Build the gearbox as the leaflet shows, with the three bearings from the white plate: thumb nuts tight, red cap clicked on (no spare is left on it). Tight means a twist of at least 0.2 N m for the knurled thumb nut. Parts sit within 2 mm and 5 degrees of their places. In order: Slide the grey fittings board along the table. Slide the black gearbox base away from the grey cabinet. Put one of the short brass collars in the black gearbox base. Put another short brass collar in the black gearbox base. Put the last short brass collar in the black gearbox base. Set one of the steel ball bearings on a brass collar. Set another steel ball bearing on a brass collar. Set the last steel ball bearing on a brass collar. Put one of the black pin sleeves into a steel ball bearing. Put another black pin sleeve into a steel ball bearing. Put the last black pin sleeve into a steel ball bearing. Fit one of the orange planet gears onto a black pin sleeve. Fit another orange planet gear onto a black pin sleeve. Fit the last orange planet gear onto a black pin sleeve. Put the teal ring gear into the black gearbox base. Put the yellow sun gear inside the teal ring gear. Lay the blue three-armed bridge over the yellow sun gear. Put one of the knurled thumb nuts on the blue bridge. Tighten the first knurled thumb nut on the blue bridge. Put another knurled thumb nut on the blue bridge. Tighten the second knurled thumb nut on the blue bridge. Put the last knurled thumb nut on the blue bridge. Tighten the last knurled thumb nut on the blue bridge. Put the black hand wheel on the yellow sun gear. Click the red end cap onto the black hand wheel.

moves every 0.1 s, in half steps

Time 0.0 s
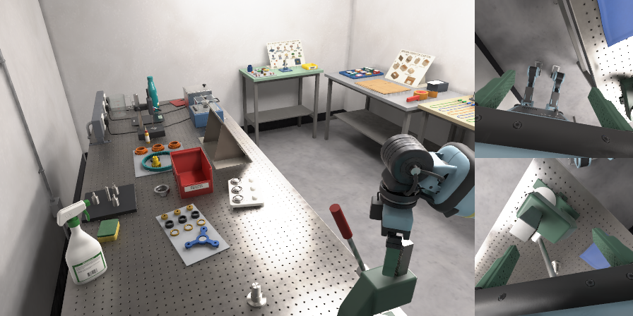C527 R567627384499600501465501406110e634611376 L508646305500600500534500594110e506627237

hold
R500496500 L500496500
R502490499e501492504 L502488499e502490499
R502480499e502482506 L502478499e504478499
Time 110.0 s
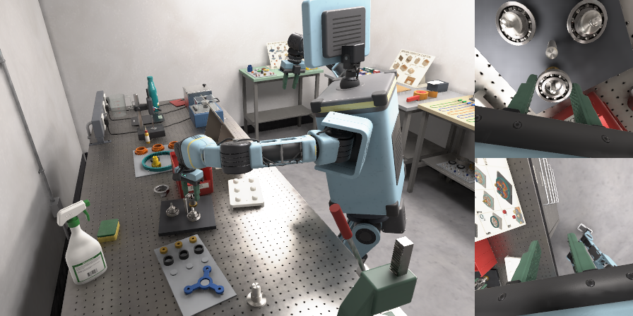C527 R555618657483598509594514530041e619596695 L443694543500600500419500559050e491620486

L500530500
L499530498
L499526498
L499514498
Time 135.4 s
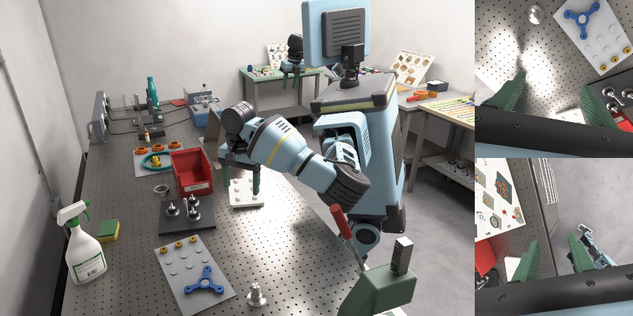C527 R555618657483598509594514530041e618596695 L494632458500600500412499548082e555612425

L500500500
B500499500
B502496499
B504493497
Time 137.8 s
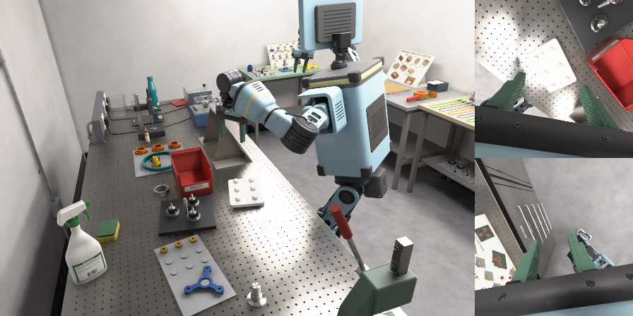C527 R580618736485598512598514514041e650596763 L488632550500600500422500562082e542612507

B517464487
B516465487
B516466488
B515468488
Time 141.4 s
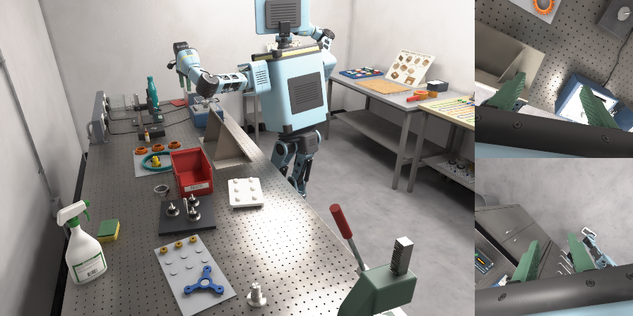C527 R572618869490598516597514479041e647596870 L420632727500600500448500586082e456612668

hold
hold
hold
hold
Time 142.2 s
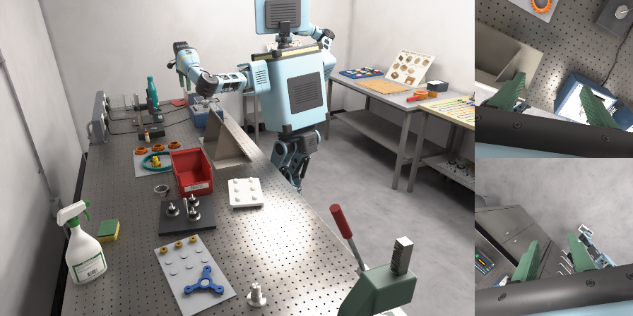C527 R572618869490598517597514479041e647596871 L420632728500600501448500586082e456612668

hold
hold
L492524488e522484484
L482550474e542466470
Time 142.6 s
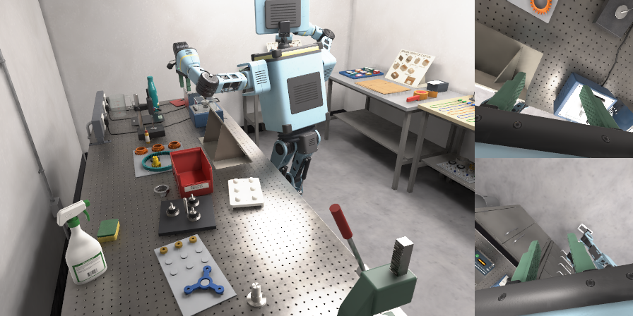C527 R572618869490598517597514479041e647596871 L419634727500600500448500586082e458610667

L475570460e551454469
L471582453e546462475
L468590452
L468590452
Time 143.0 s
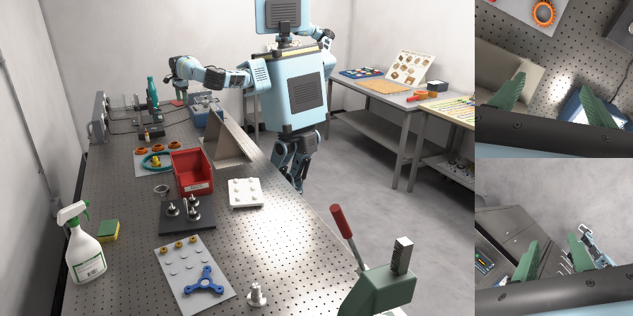C527 R572618869490598517597514479041e647596871 L414652717501600500448500586082e467603662

L467588450
L467590450
L468590452498500501500
L468590452e492518501
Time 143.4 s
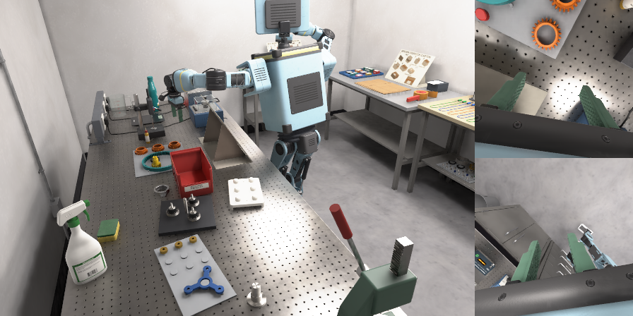C527 R572618869490598517597514479041e647596871 L406672706500600500448500586082e468605661

L468590452e488522502
L469586454e485520505
L477568464e486516507
L485546476
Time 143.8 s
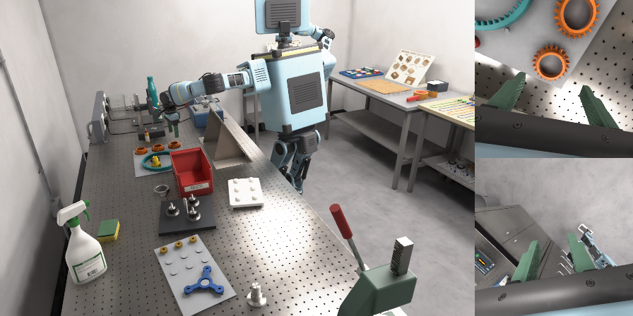C527 R572618869490598517597514479041e647596871 L400690696501600500448500586082e464610662

L492522488
L497506497
hold
hold
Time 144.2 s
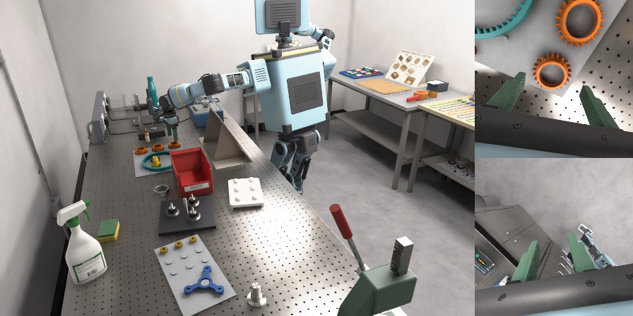C527 R572618869490598517597514479041e647596871 L399693695500600500448500586082e464610663

L501520497500502500488
L502540495
L501544497500500500500
L499536498
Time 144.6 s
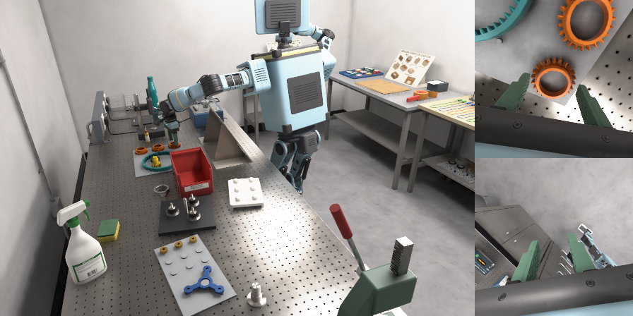C527 R572618869490598517597514479041e647596871 L399700694500600500449500586070e462611663

L500522500
L501510502
hold
hold
L500500500500500500474
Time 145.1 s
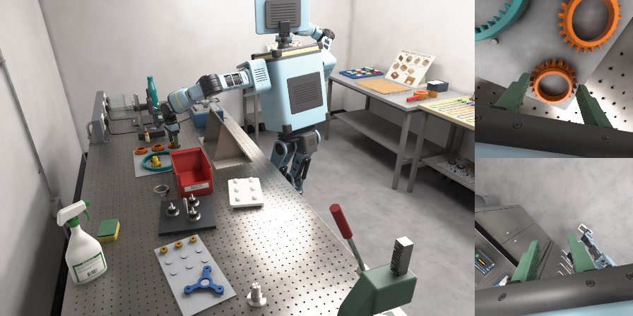C527 R572618869490598517597514479041e647596871 L400702694500600500449500586070e461612664

hold
hold
L500500500
L500496500
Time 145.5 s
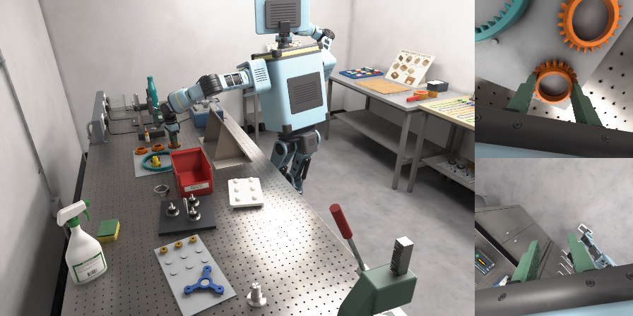C527 R572618869490598517597514479041e647596871 L400702694500600500449500586051e461612664

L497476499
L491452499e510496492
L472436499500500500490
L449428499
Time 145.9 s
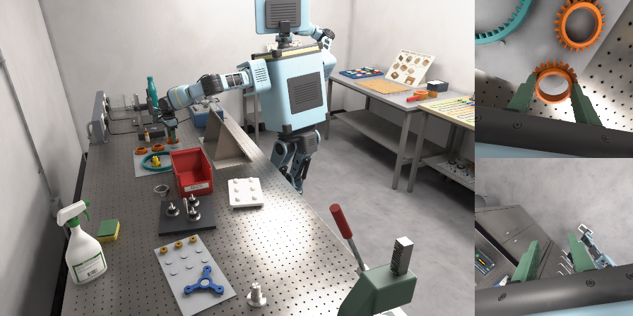C527 R572618869490598517597514479041e647596871 L397693694500600500449500586051e462611663

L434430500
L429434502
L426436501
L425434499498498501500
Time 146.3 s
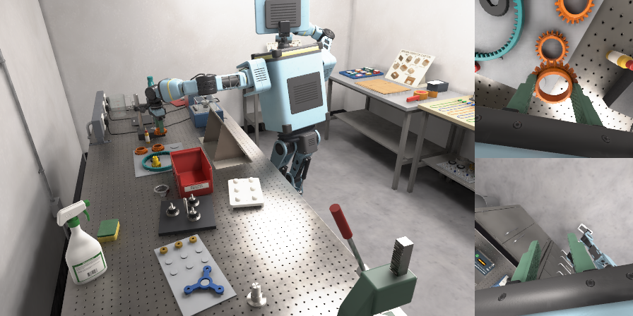C527 R572618869490598517597514479041e647596871 L381678694500600500449500586052e454613670

L425436499
L430442501
L447454500
L464470500
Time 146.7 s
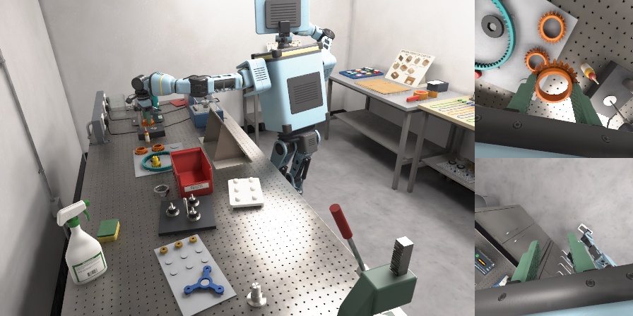C527 R572618869490598517597514479041e647596871 L367665694500600500448500586051e443617683

L480484498
hold
L499498498500500500500
hold
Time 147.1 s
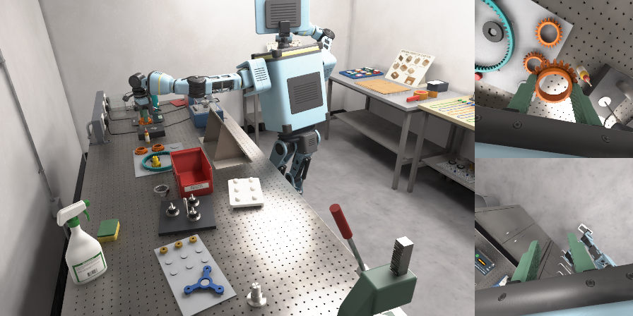C527 R572618869490598517597514479041e647596871 L364663694500600499448501586051e440618687

hold
B499500500
B493502502
B482506506
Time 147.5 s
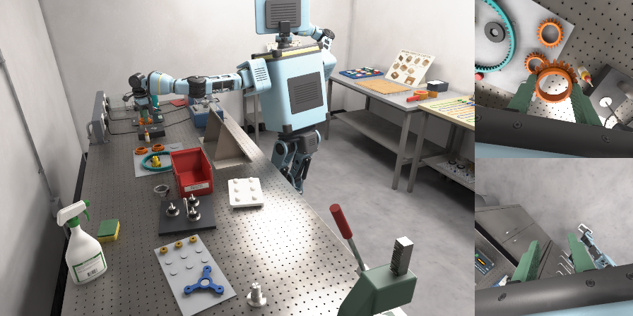C527 R572618868490598516597514479041e647596870 L365663692500600499448501585051e441619685

B469510511
B458513514
L503500490 B449516517
B444518519
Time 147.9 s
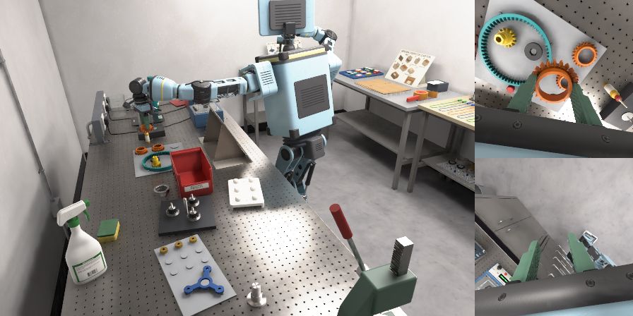C527 R572618848489598516598514484041e647596855 L374663662500600499444501583051e448618663

B442518520
B442518520
B445517518
B452515516
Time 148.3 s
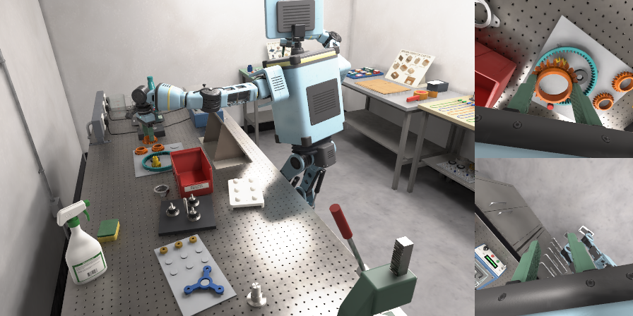C527 R574617822488598516599514490041e648596834 L387663625500600500439500580051e461618630

B462512513
B473509510
B485505506
B493502503
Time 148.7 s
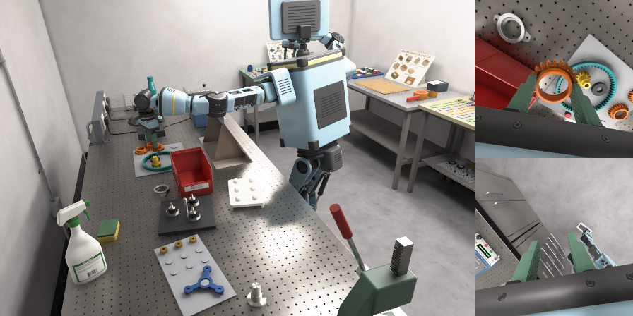C527 R575617811488598515599514492041e649596823 L393663609500600500437500578051e469618613

B490504503
B479510507
B466516512
B456521516
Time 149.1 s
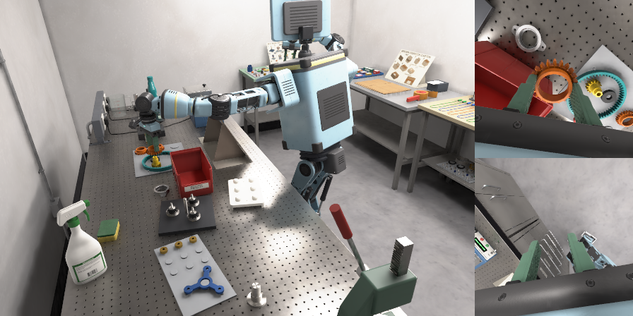C527 R575618801487598514599514495041e649596816 L398663595500600499435501576051e473619602

L502502489 B449524518
B445526519
B443526519
B445525519
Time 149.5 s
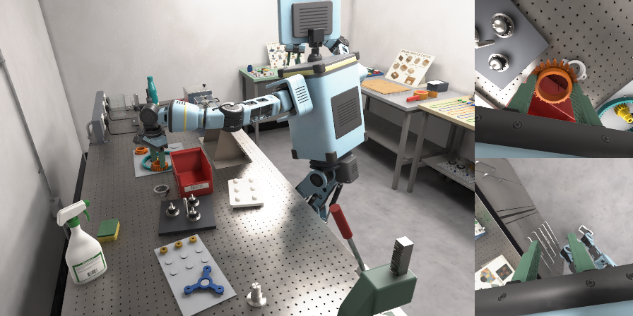C527 R577618774487598514599514500041e649596794 L412663557500600499431501572051e486619571

B450523518
B458520515
B467515512
B478510508
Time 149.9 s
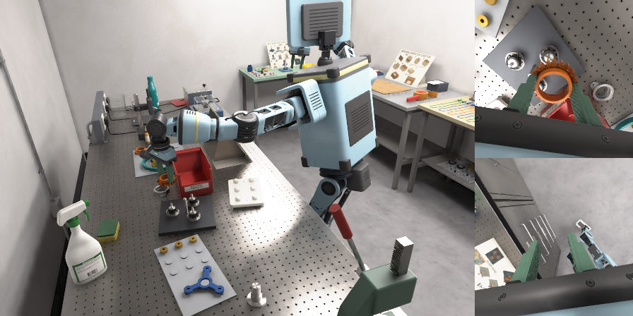C527 R579617754486598514599514505041e650596776 L424663530500600500428500569051e498618546

B490505504
hold
hold
hold
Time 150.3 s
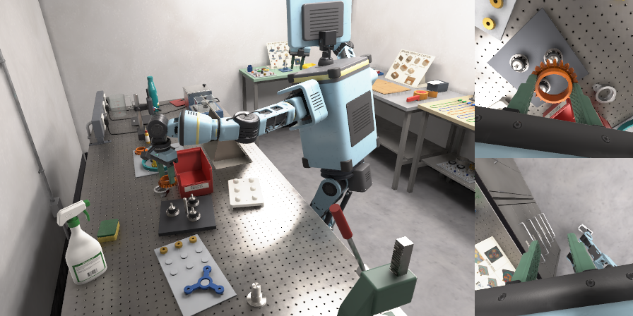C527 R578618754486598513599514505041e650596774 L424663530500600499428501569051e500619542

hold
hold
hold
hold
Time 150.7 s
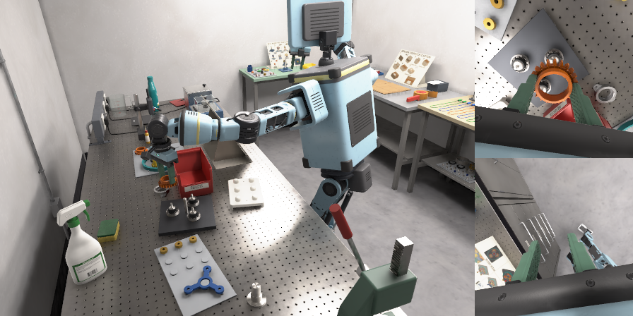C527 R579618753486598513599514505041e650596774 L424663529500600500428500569051e500619542

hold
hold
L499522498
L497548499
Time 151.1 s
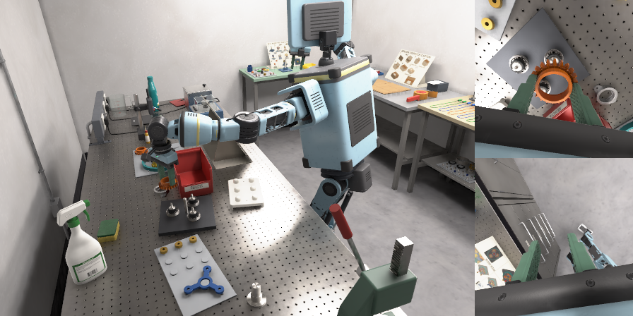C527 R579618753486598513599514505041e650596774 L424667529500600499428501569051e500619542

L498570501
L498580501
L497568499
L497546499
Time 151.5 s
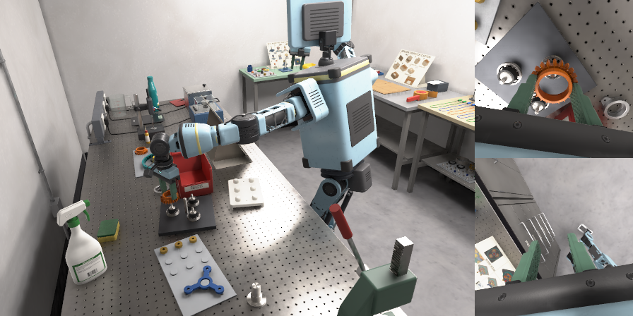C527 R579618753486598513599514505041e650596774 L424682529501600500427501569051e499620542

L500522500
hold
hold
hold
L501516497
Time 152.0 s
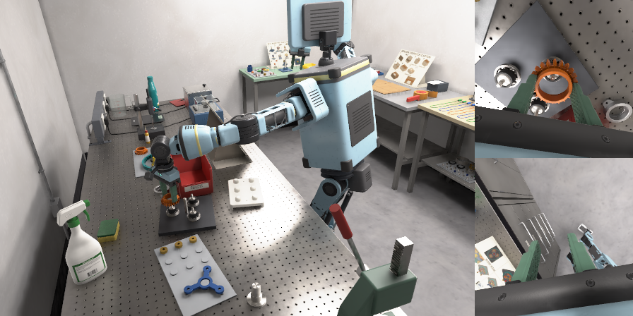C527 R579618753486598513599514505041e650596774 L424684529500600500428501569051e499621543

L503530497503500501500
L503534497
L502530499
L500528500
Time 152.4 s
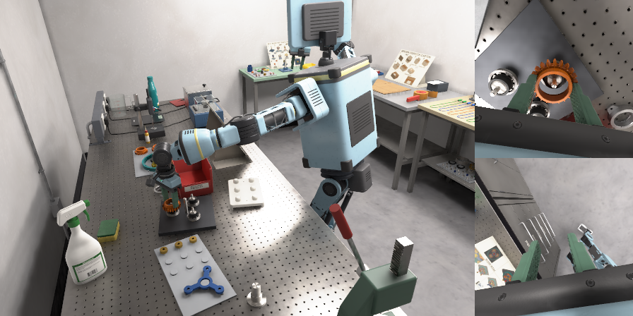C527 R579618753486598513599514505041e650596774 L425690528500600501428499569051e499621543

L500528500
L500528500
L500524500
L500514500
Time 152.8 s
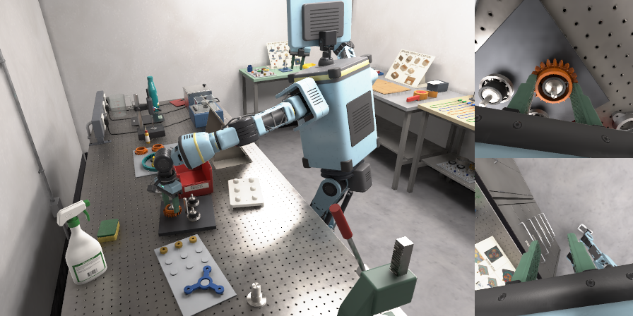C527 R579618753486598513599514505041e650596774 L425696528500600501428499569051e498623544

L500504500
hold
L500500500
L500500500500500500510
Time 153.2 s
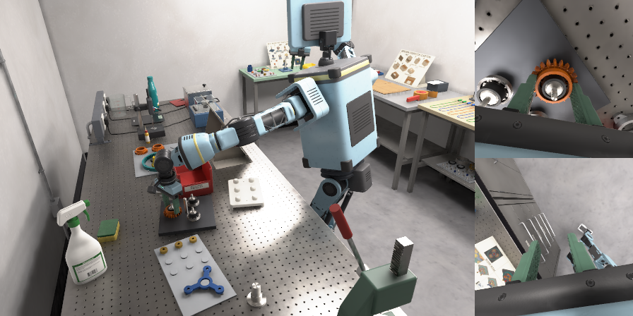C527 R579618753486598513599514505041e650596774 L425697528500600501428499569051e498623544

L500500500500500500509
hold
hold
L500496500
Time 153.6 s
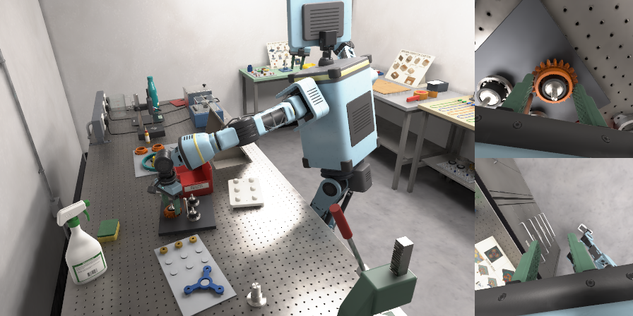C527 R579618753486598513599514505041e650596774 L425697528500600501428499569060e498623544

L503472501
L506446504499500503522
L516424509492500507500
L524412515487500511500e558452454
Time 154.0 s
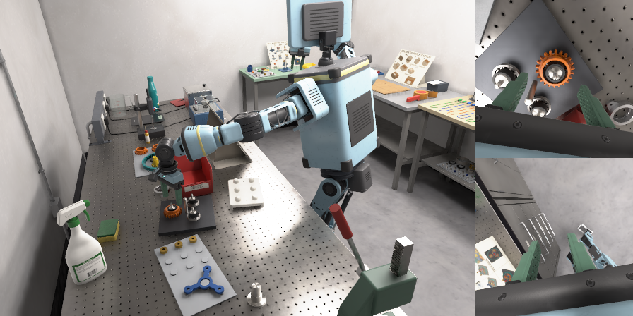C527 R579618753486598513599514505041e650596774 L427684530496600496428500569081e503617539

L531406515486502514500
L531406517488502513500
L527422516489500510500
L519444512492500507500
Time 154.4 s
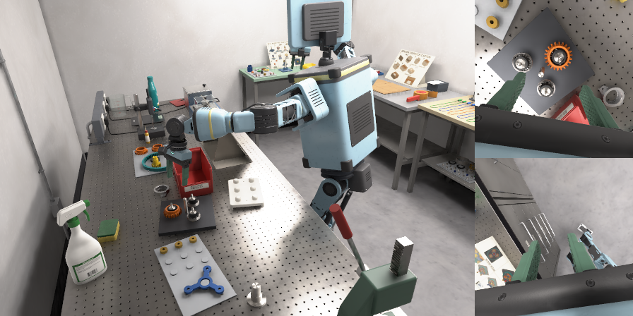C527 R579618753486598513599514505041e650596774 L433666534487598487428500569082e516608532

L511470507
L503490501498500501500
hold
hold
hold
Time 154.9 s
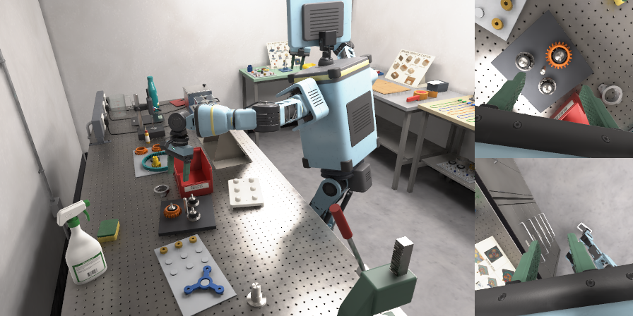C527 R579618753486598513599514505041e650596774 L434663534486598485428500569082e518606531

B505498498
B515493494
B528486489
B539480485
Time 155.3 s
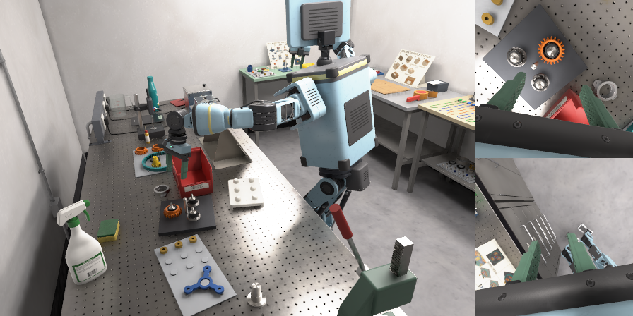C527 R579617758486598514599514504041e650596780 L430663542486598486429499571082e513606539

B547476482
B552474479
B554473478
B553474479
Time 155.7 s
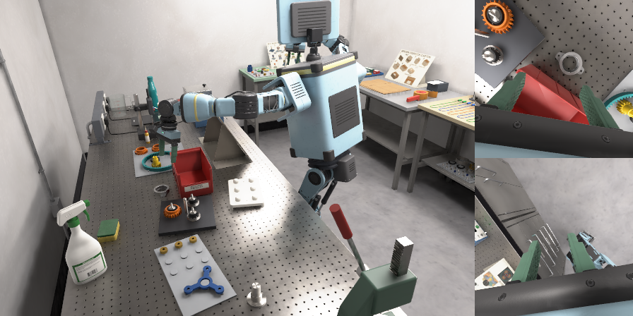C527 R577618785487598515599514497041e650596800 L415663578485598487434500575082e498606568

B549476481
B541480484
B531484487
B520490492
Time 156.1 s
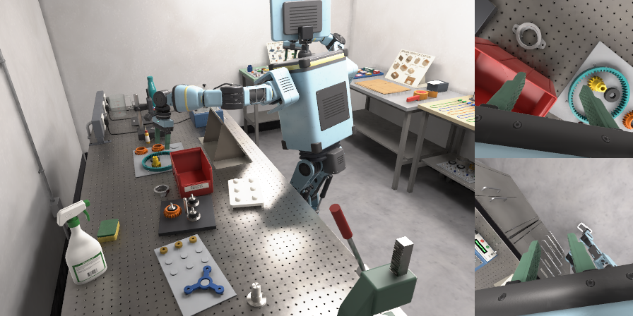C527 R576618807488598515599514492041e650596817 L404663608485598487438501578082e487606593

B509496496
B507498497
B516495494
B531490489
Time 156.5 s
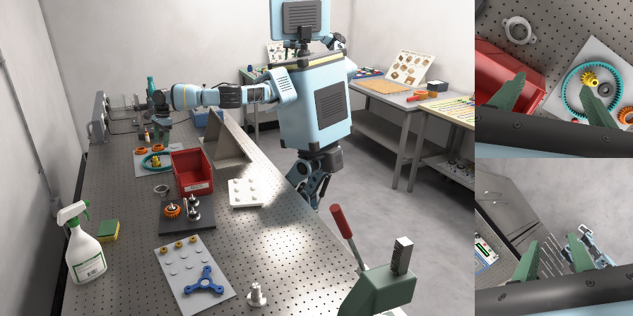C527 R577617809488598516599514491041e650596821 L402663613484598488439499579082e484606600

B543485484
L495498517 B552482481
B557480480
B558480480
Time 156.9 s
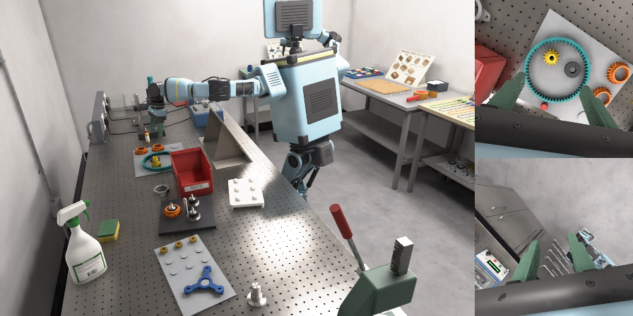C527 R575618833489598516598514486041e649596839 L389663647484598489443500582082e471606627

B555481480
B550483481
B542485484
B532489488
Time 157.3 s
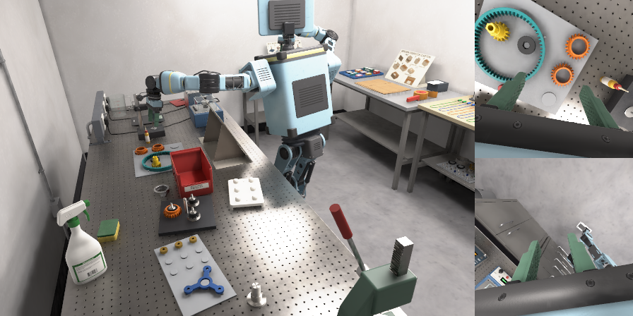C527 R574618856490598516597514480041e649596858 L379663681483598489448500585082e459606656

B519494493
B507498497
hold
hold
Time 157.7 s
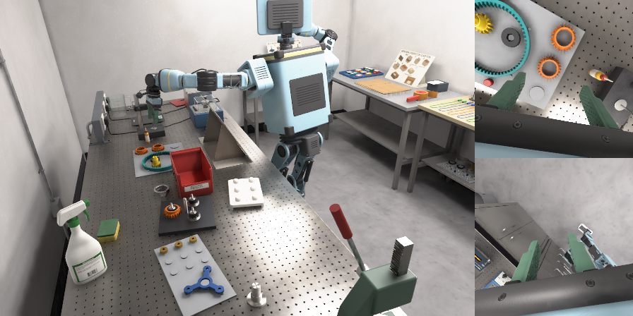C527 R575618861490598517597514479041e649596862 L377663688483598490449500586082e457606663

hold
hold
hold
hold
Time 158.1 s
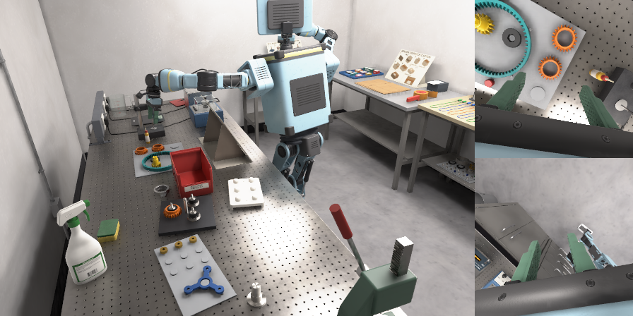C527 R575618861490598517597514479041e649596862 L377663688483598490449500586082e457606662

hold
L499522498
L499546498
L497568499
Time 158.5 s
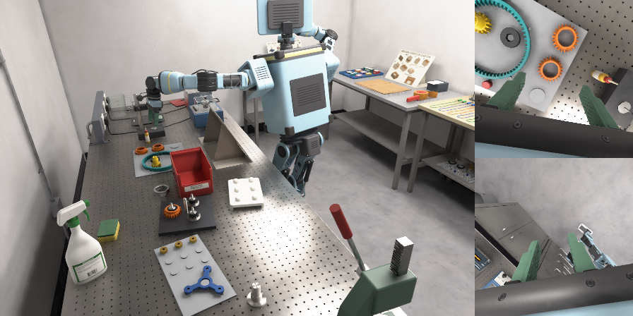C527 R575618860490598517597514479041e649596862 L377668687483598490449500586082e457606663

L497580499
L499586498500502500500
L501582496
L499564496
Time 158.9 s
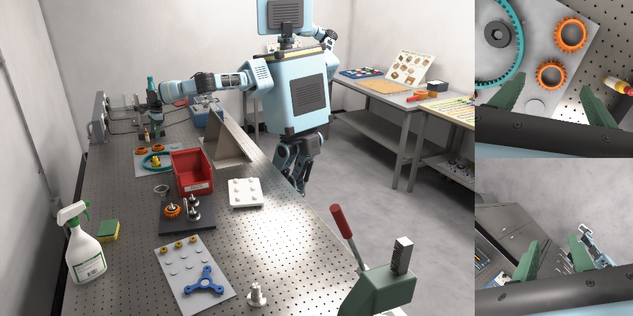C527 R575618860490598517597514479041e649596862 L376686687483598490450500586082e454609664

L499542498
L500520500
hold
L500500500
hold
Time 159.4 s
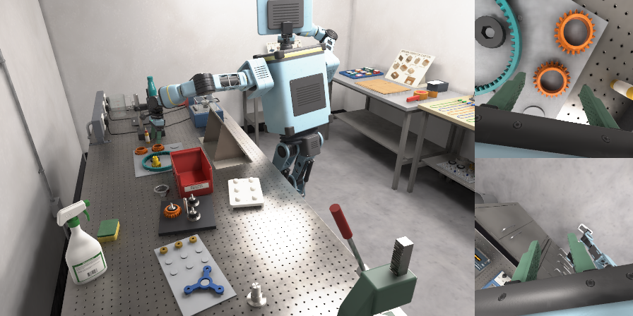C527 R575618860490598517597514479041e649596862 L376692686483598490450500586082e453610665

L500504500500500500488
L500520500
L502540499
L502546499e493520505
